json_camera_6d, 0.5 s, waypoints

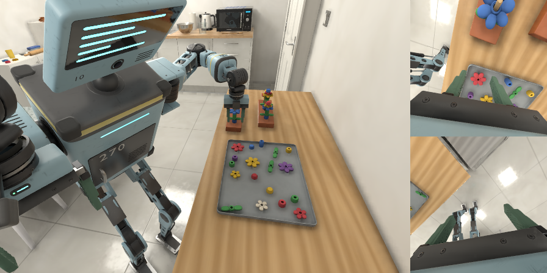R -225 139 311, 5 81 58, -64 47 -61, 110. L 147 -84 995, 5 81 58, 99 2 -11, 54. Base. Camera 1429, -5 -81 -58
{"right": {"position": [-0.225, 0.139, 0.311], "rotation": [0.766, 0.345, -0.542, -0.641, 0.471, -0.606], "gripper": 0.110}, "left": {"position": [0.147, -0.084, 0.995], "rotation": [0.098, -0.585, 0.805, 0.994, 0.019, -0.108], "gripper": 0.054}, "base": [0.000, 0.000, 0.000]}

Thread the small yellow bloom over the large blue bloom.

{"right": {"position": [-0.225, 0.140, 0.311], "rotation": [0.766, 0.345, -0.542, -0.641, 0.471, -0.606], "gripper": 0.110}, "left": {"position": [0.130, 0.057, 0.865], "rotation": [-0.046, -0.576, 0.816, 0.998, -0.061, 0.013], "gripper": 0.054}, "base": [0.000, 0.000, 0.000]}
